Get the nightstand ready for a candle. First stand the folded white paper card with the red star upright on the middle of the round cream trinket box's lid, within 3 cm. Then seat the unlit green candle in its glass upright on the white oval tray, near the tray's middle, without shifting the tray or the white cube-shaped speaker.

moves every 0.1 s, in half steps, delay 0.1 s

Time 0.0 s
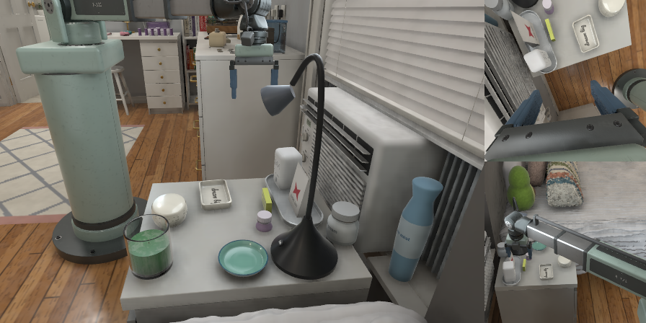C526 R507552457502599486400502503094e485495478

hold
R501504493501510497500
R501510484505526493500
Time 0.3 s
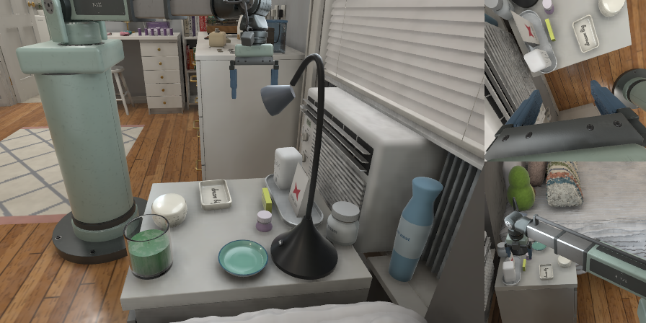C526 R507552456502599487400503505094e485495478

R501518475510544488500
R503522470512558483500
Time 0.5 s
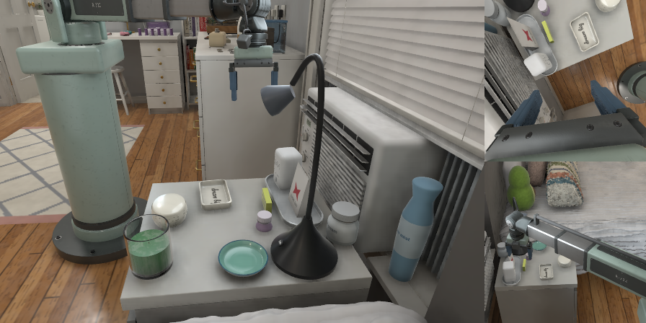C526 R507554454504599490402506520094e484497474

R503522467513570482500
R503522467517580480500
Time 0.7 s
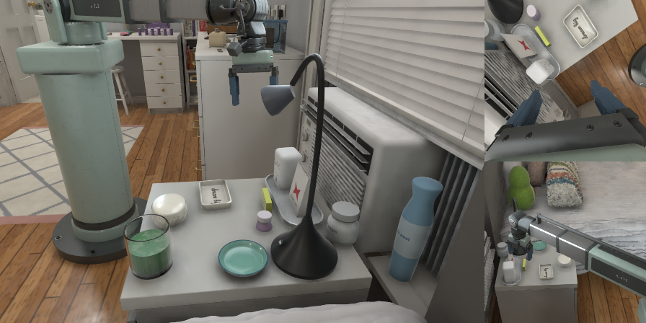C526 R507556451508599492408510538094e483498471

R504522469519584479500
R503520470523586479500
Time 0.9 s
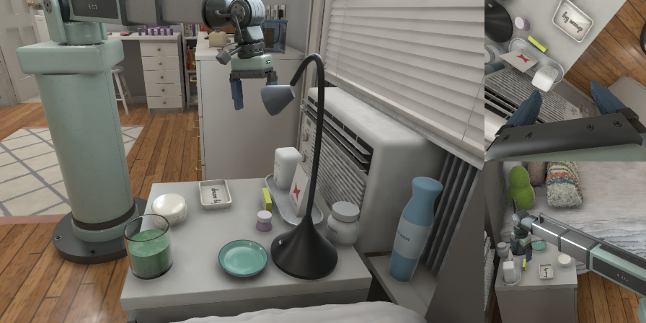C526 R508559447515599496431513571094e480501464

R504518473525584483500
R504518473528582484500
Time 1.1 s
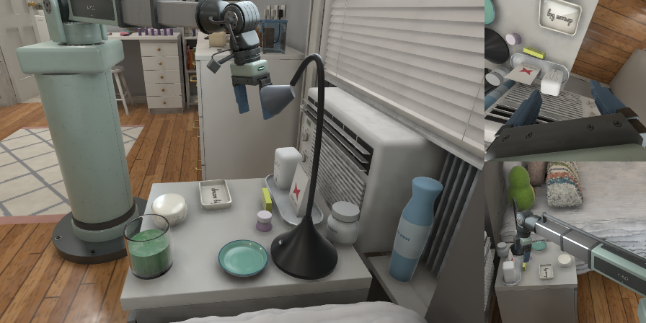C526 R508560444519598499450510586094e478502462

R504518473529584486500
R504516473530584485500
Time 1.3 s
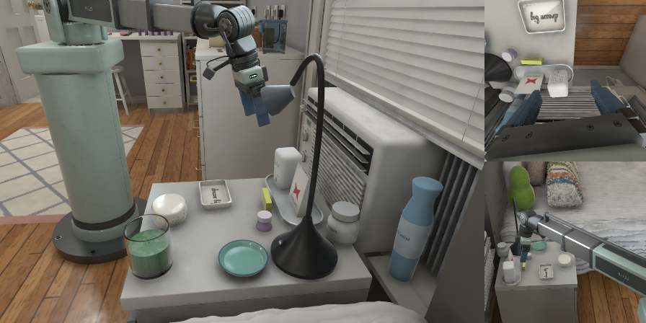C526 R509563441527596503487500599094e475506455

R505514475533582485500
R505516475536582486500
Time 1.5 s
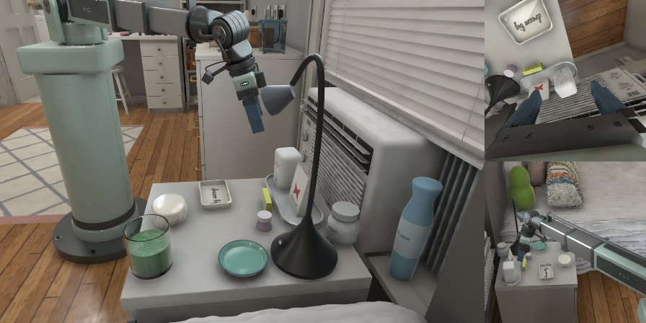C526 R510564438533594506517488598094e472508452

R506516477537580488500
R505514475539578489500
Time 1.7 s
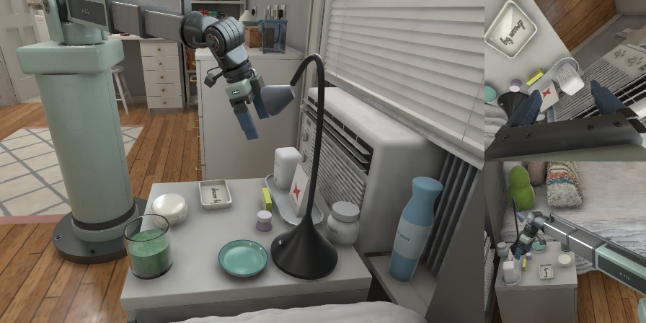C526 R510566436539592508545473586094e470511448

R505514475542578490500
R505516475545578491500
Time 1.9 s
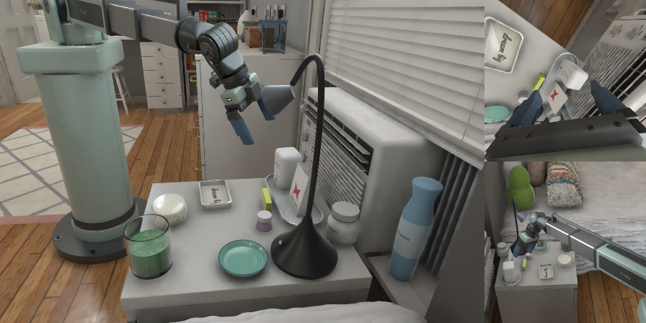C526 R511568433545589510565460564094e467514445

R505516475546578493500
R505514475547576492500
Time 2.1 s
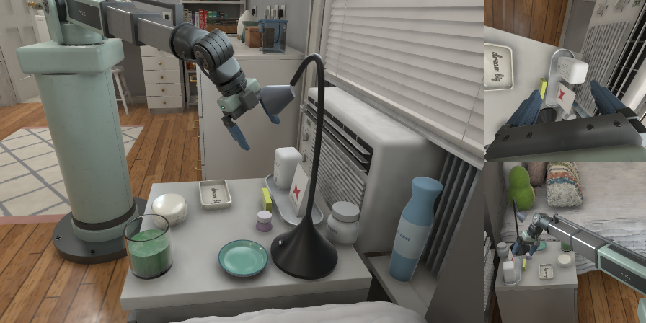C526 R512569430551586511579449535094e465517442

R507514474549574491500
R506516472552574492500
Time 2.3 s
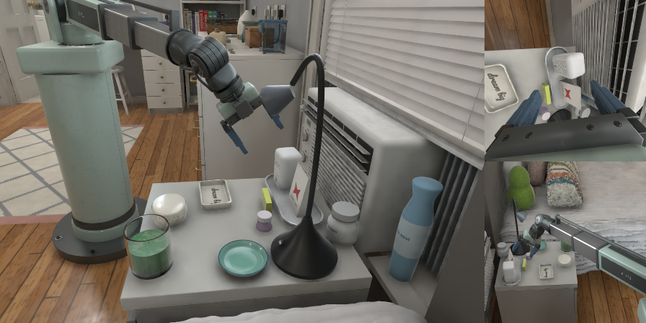C526 R512570428555583511582444511094e464519441

R507518474553572493500
R509518473555570493500
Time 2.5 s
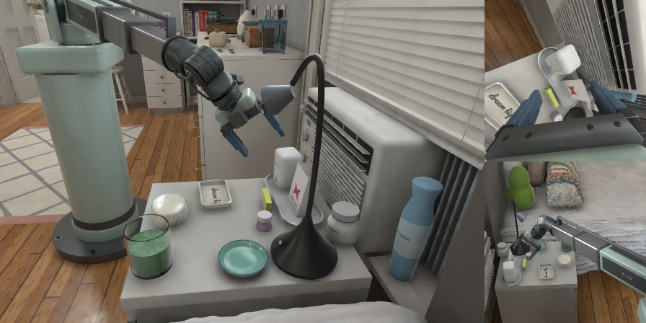C526 R513573424561578511577444469094e462524437

R509518473553566493500
R509518473553562493500
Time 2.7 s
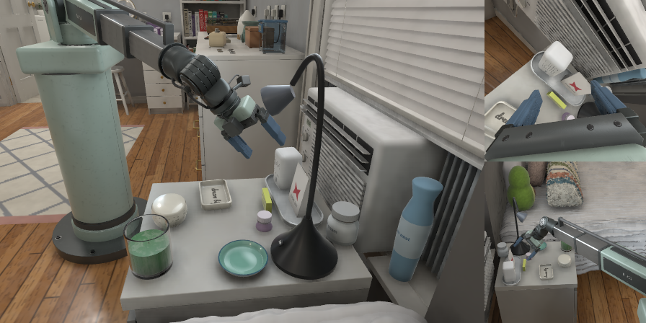C526 R514574422565575511568449448094e461526435

R510516475550554493500
R510518475548550493500
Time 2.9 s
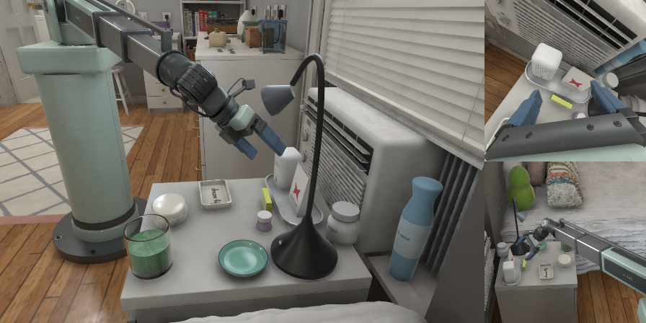C526 R515576419569572511553460425094e460529433

R511518477545546495500
R512516478538538496500
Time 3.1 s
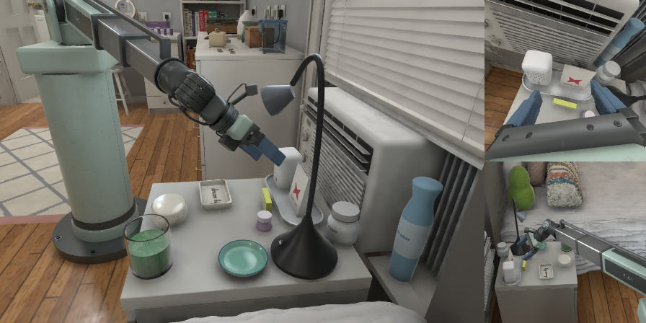C526 R516579416573568510534477409094e459534429

R512516480532532497500
R512518483528528497500
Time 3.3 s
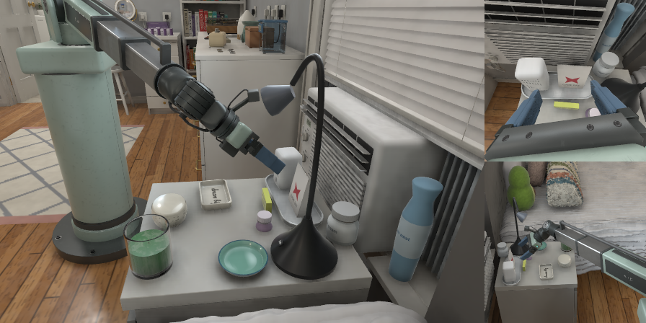C526 R517580415574566510525486404094e459535428

R510514488520520499500
R507508492511512499500
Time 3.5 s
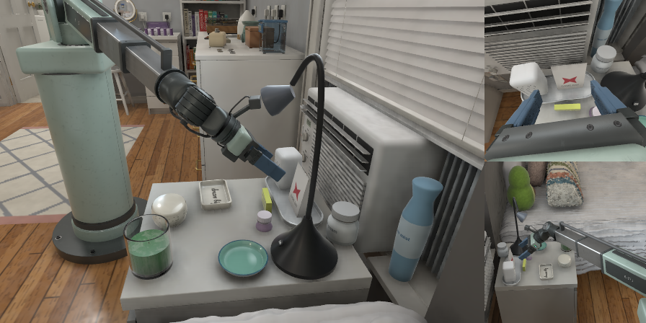C526 R519582413575565509514497401094e460539427

R504504496506506499500
hold
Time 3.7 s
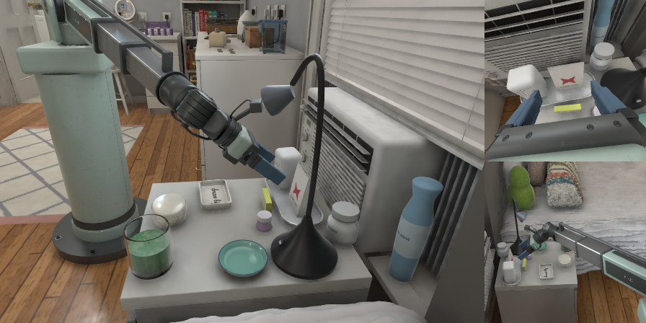C526 R519582412576565508512499401094e460539426

R502500499502500499500
hold
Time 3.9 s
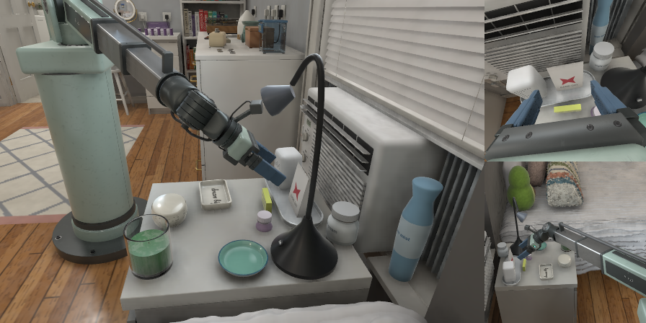C526 R519582412576564509511500401094e460540426

R500500500
hold
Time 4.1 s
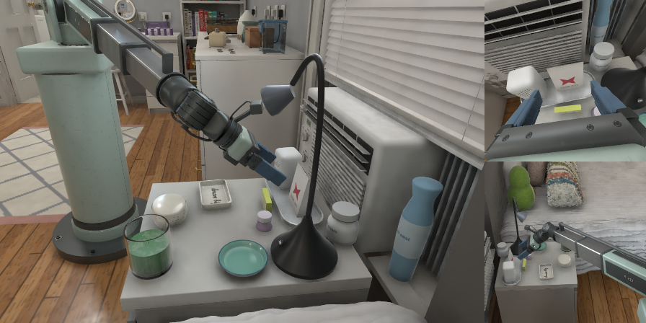C526 R520582412576564509511500401094e461540426

hold
R502502499
R516508496500502500500
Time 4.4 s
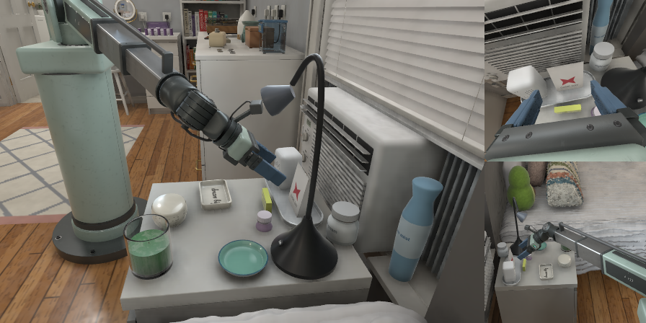C526 R520583412576564509511500401094e461540426

R533518494
R545526495500504500500
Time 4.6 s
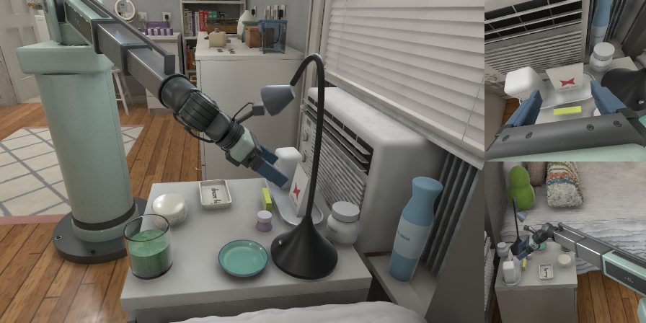C526 R523584412576564508511500401094e464542426

R549528500
R549528504
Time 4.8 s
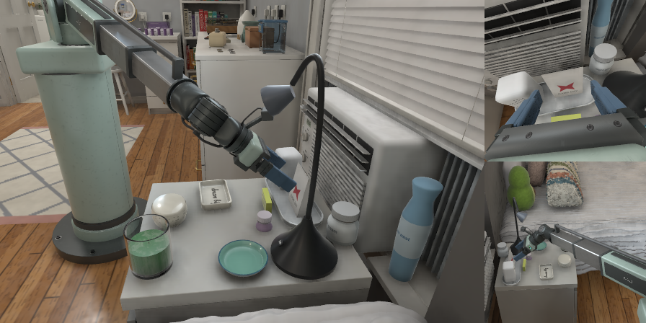C526 R528587411576564507509500400094e468544426

R542524503
R530518503
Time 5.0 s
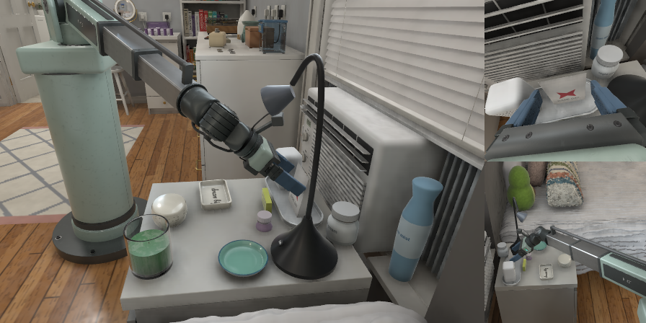C526 R533590412576564507509500400094e473547426

R519510502
R512506501
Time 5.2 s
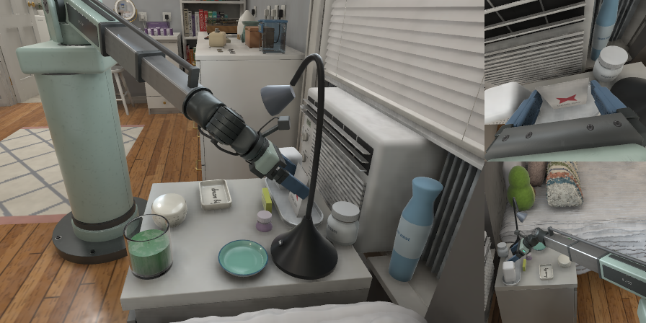C526 R535591412576564507509500400094e475548426

hold
hold
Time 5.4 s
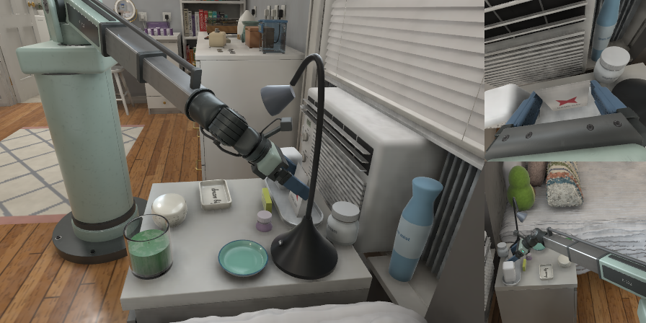C526 R536592412576564507509500400094e476548426

hold
R500498500500500500487
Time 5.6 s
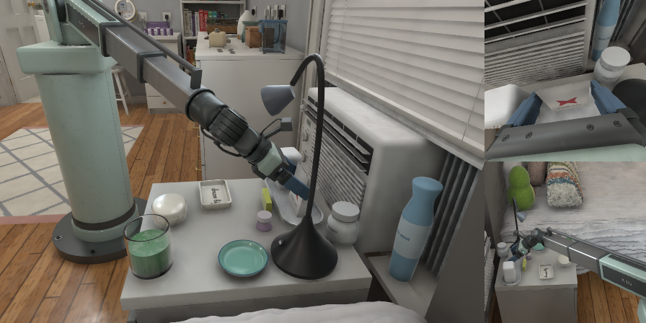C526 R536592412576564507509500400094e476548426

hold
hold
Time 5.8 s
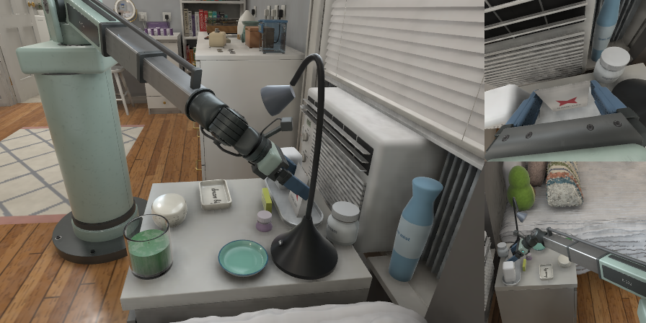C526 R536591412576564507509500400094e476548426

hold
hold
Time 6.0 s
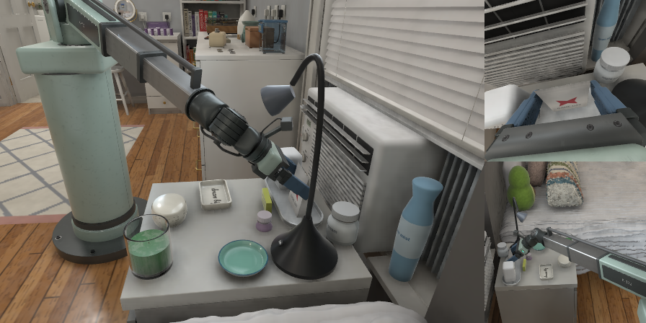C526 R536591412576564507509500400084e476548426

hold
hold
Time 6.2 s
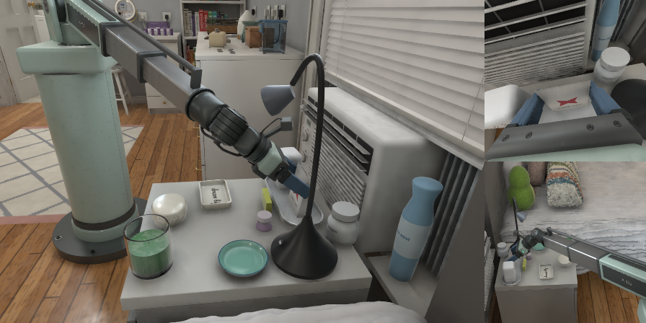C526 R536591412576564507509500400083e476548426

hold
R500488500
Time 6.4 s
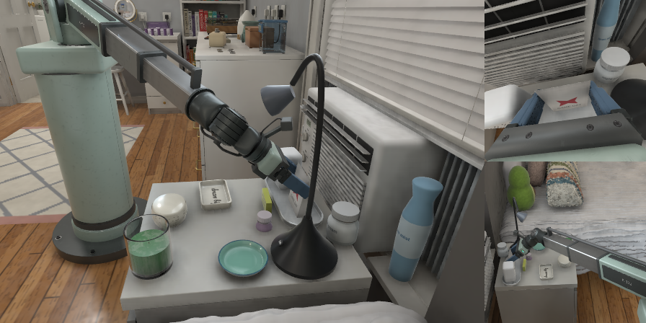C526 R536591412576564507509500400083e476548426

R500476500
R498466501
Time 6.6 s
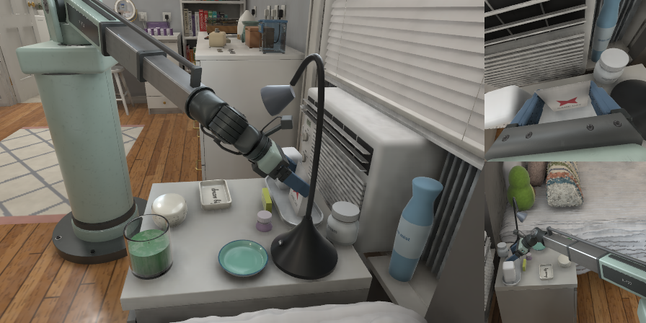C526 R536589412576564507509500400083e476546426

R500462500
R500464500
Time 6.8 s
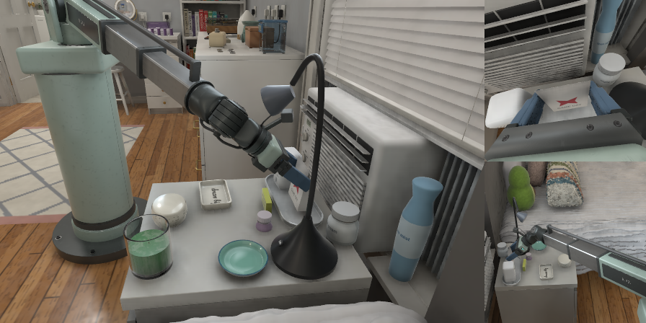C526 R536586412576564507509500400083e475544426

R500472500
R500486500
